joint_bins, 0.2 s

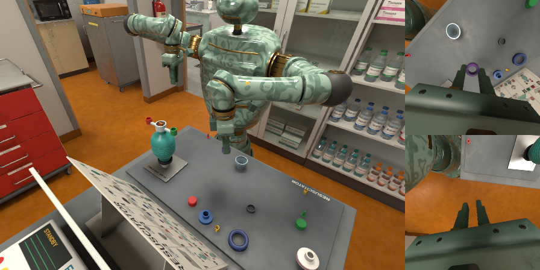R joints 125 43 -88 132 -101 113 -58, 333 -148 271, 0 0 -100, 94 34 0, 18. L joints 114 44 -100 103 140 -117 44, 479 234 192, -8 10 -99, 79 61 0, 28. Torso joints 289. Base. Camera 925 489 625, -62 -49 -61, -63 77 2

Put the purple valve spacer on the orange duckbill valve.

128 128 128 128 128 128 128 42 132 102 134 110 137 121 115 61 128 128 128 128
